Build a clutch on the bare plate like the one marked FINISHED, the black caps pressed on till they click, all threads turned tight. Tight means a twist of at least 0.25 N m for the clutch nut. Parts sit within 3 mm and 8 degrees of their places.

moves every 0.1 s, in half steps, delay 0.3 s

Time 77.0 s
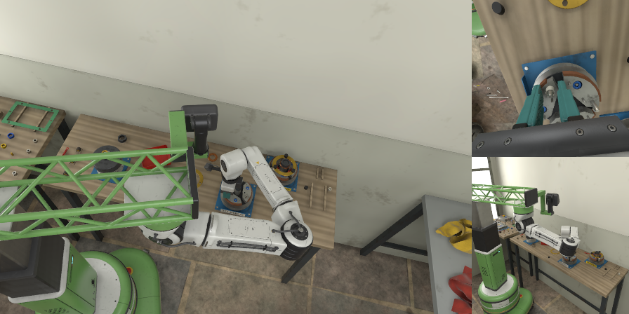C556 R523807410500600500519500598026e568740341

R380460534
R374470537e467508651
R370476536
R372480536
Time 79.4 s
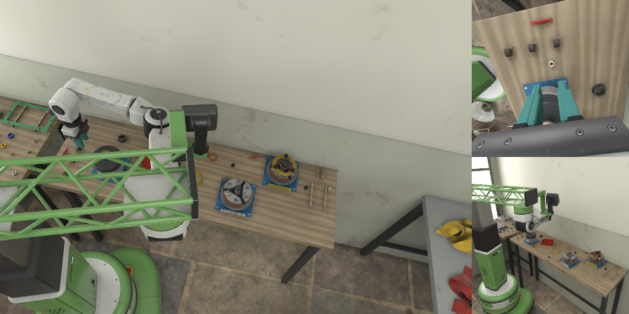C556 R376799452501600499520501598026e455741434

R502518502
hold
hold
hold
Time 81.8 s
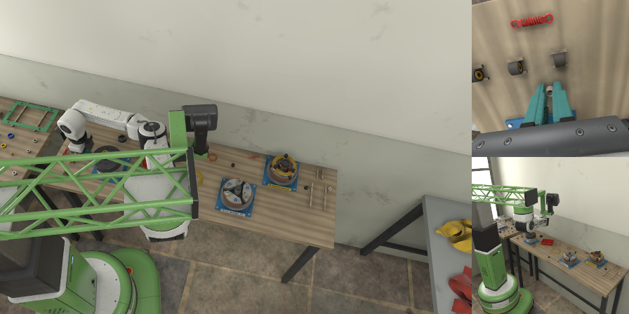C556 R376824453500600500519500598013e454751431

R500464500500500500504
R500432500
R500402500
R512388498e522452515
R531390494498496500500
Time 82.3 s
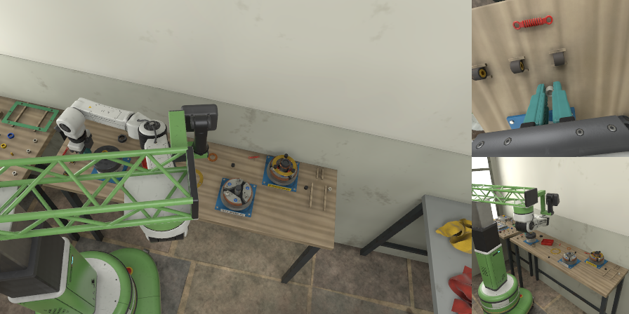C556 R376819453500600500519500598013e455747433

R562412489500492500500
R593440483500486500500
R616466478498484500500
R624478477498482498500
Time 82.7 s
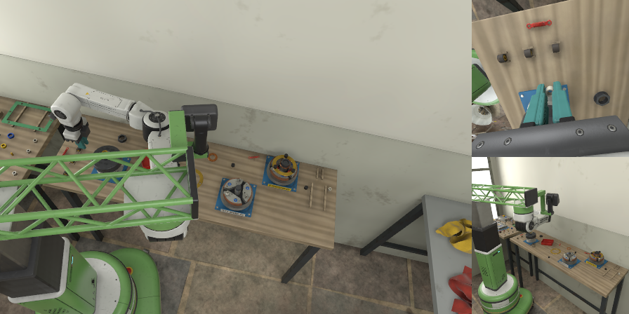C556 R380797453500600500518500598013e463738436

R627486475498482498500
R627490475498482498500e622506481
R626492477498482500500
R624494477498482500500
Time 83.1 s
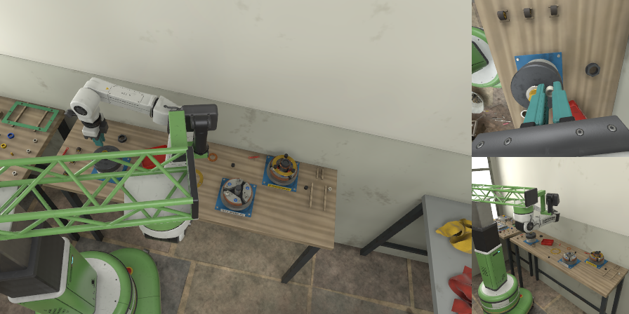C556 R404789448500600501506499600013e489736437

R627496475498482500500
R627498475500482500500
R626500477500482500500
R626502477498482498500e612504425
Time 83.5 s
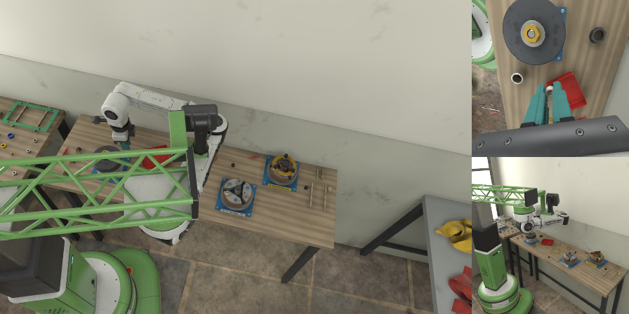C556 R430787443500600500493500600013e514736429

R626504477498482498500e605506416
R625504475500482500500e600502405
R624504477500482500500e595500396
R624506477500482500500e584500391
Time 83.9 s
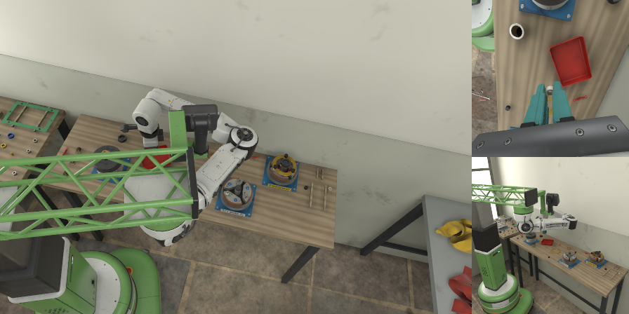C556 R456787438500600500480500598013e538737413

R624508477500482500500e575498385
R624510477500484498500e565500382
R624512477498484498500
R624514477498482500500
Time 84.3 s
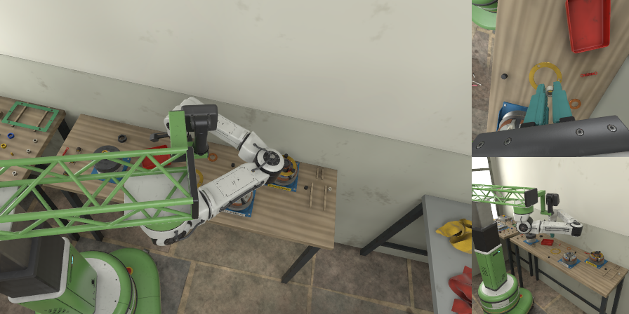C556 R482789434499600500467499595013e557737390

R624518477500482500500
R622522477502482498500
R614526478500484498500
R603532482500486500500e507512424
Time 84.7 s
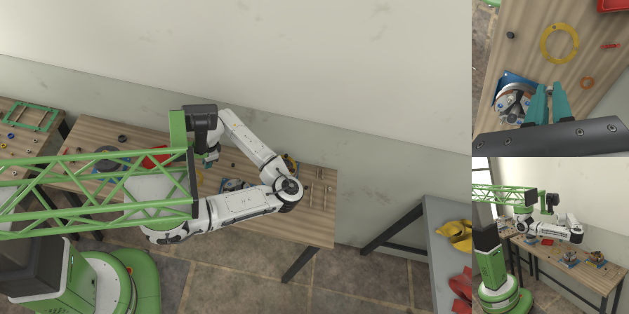C556 R509791429499600500456500590013e566737366

R579536487500488500500
R548534491500492498500
R523524495500496498500
hold
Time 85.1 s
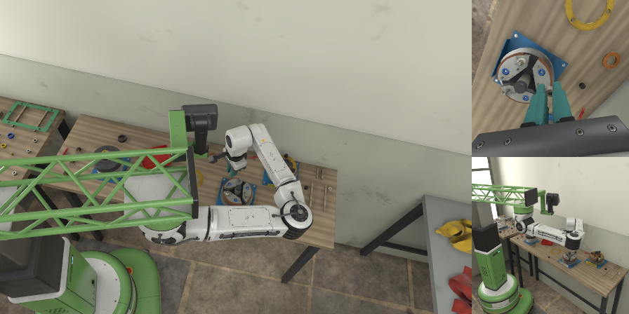C556 R532798424499600500447500585013e568739349

R500502500
hold
hold
hold
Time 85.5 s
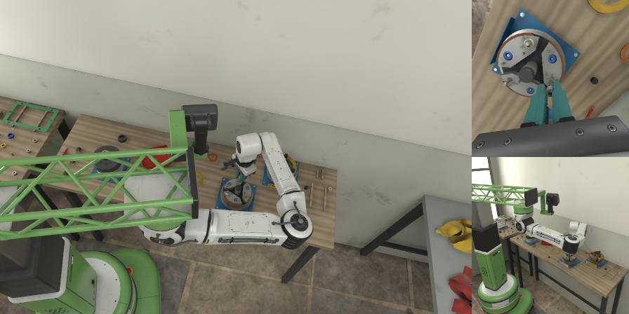C556 R536802424500600500444500583013e568740347

R500502502
R500504502
R500508502
R498510500
R498510500
R500510500
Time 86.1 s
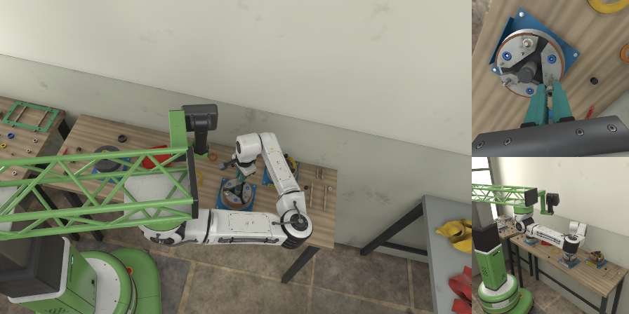C556 R536803424500600500444500583013e568740347

R500512500
R500514500
R500512500500500500500
R500512500
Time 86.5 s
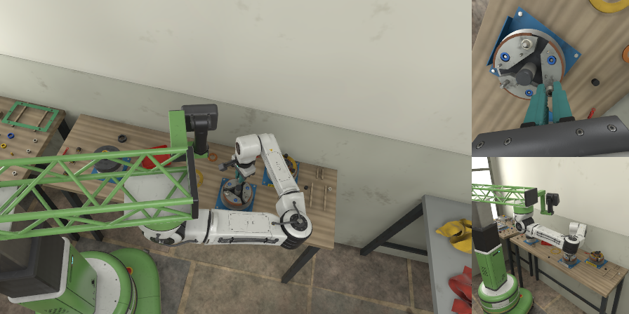C556 R536805424500600500444500583013e568741347

R498510500
R498510500
R500510502
hold
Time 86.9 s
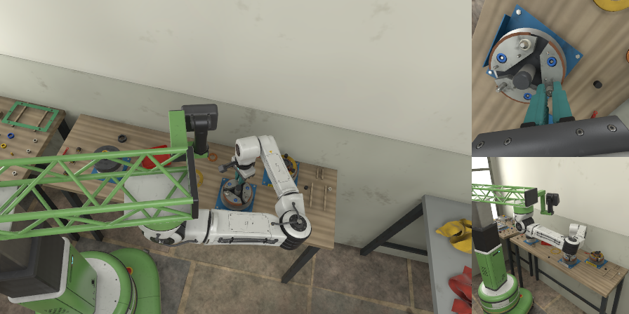C556 R536808424500600500444500583013e567743347

R498502500
R500500500
hold
hold
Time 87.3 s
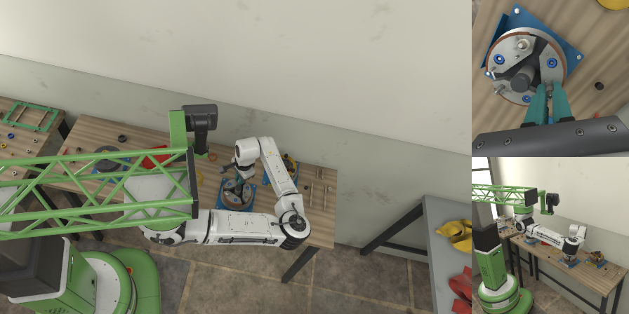C556 R536809424500600500444500583013e567743348

hold
hold
hold
R498500500500500500513
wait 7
R502488500
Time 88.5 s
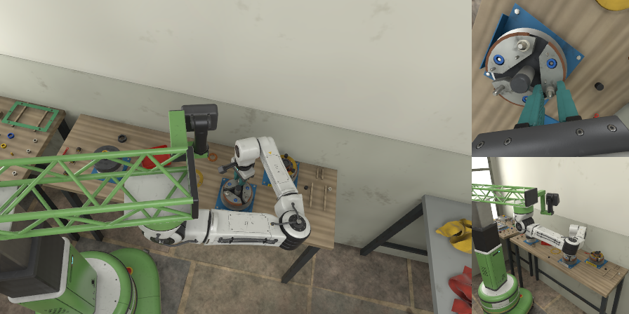C556 R536809424500600500444500583026e567743348

R504472501
R522454501500504498500
R554442502503512494500
R588444504505520493500
R611460503505526491500
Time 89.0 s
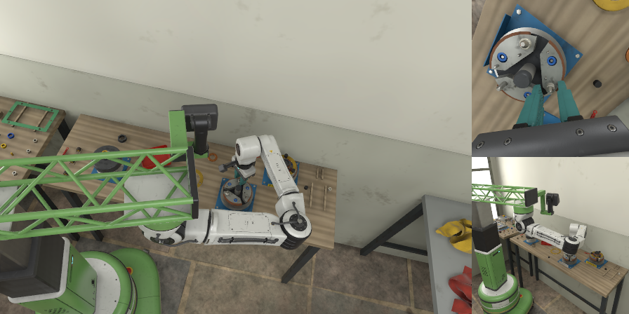C556 R538804424501600500445500583026e568740347

R622478505506528489500e501482476
R629490504506528487500e500490484
R629500504504528486500e499498490
R629506504504530486500
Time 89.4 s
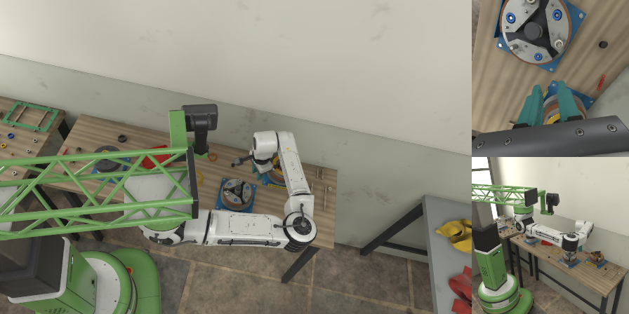C556 R559795425507600503460500592026e569733342

R629510504504530484500
R629516502504528484500
R627518504502528486500
R625522503502528486500
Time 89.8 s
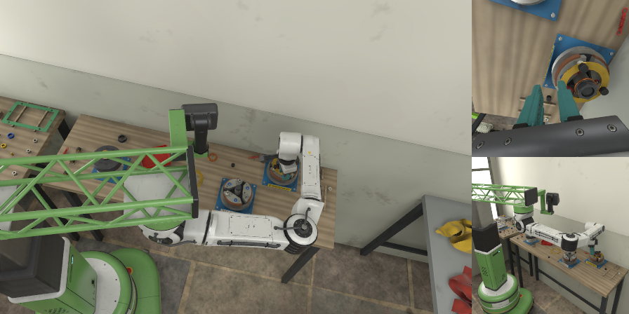C556 R586796426517598503480500598026e569732342

R625528503500528484500
R625534501500528484500
R615538502500526486500
R601540502500522488500
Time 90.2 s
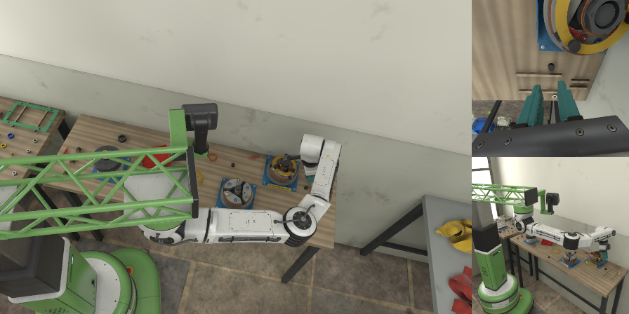C556 R616801426528596499503500600026e569733349

R576540503499516490500
R546538502499510494500
R522528501499504496500
R506514501
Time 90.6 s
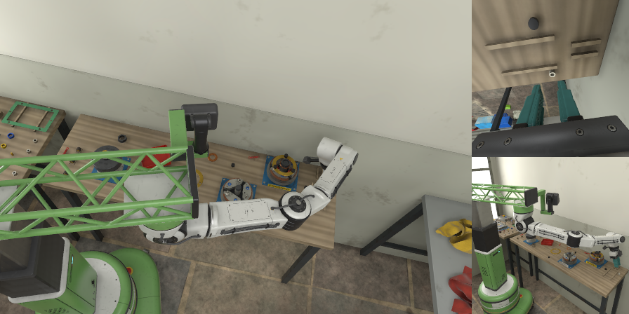C556 R634808426533594494517500599026e566737364

R500504500500500498500
hold
hold
R500516502
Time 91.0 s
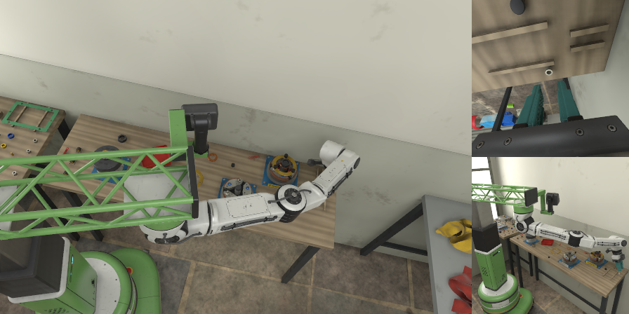C556 R637812426535593493519500598026e565739367

R500534502
R500544502
R500540500500500498500
R500532500
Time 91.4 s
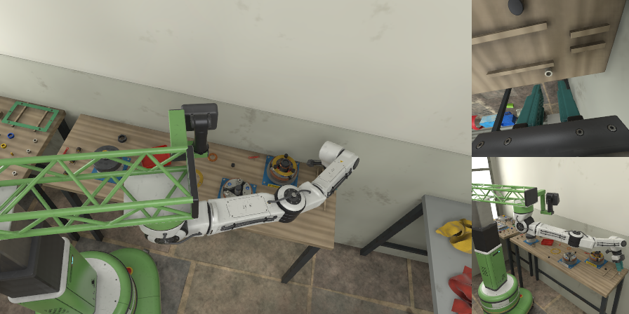C556 R637816426535593493519500598026e564741369

R500520502
R498508502
R498502500
hold
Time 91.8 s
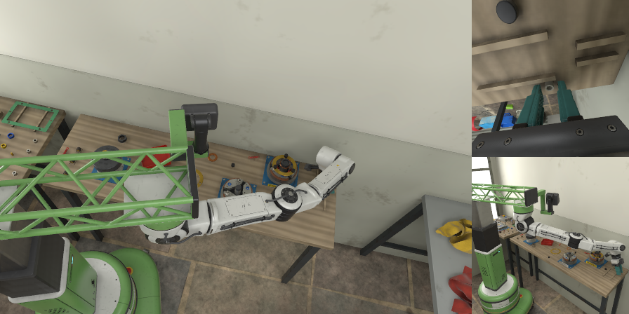C556 R637822427536593493519500598026e563744371

hold
R500500500500500500483
hold
hold
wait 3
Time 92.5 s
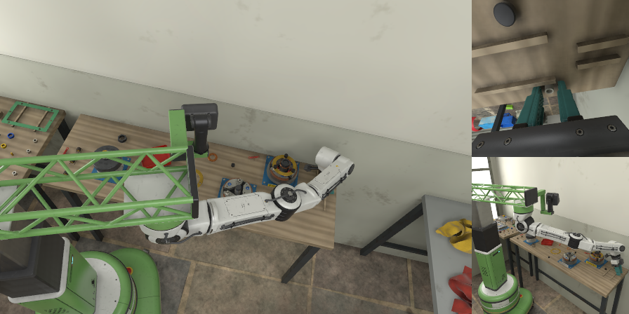C556 R637823427536593493519500598022e563745371

R498494500
R494480499
R484462496500502500500
R457452490500504500500e521478438
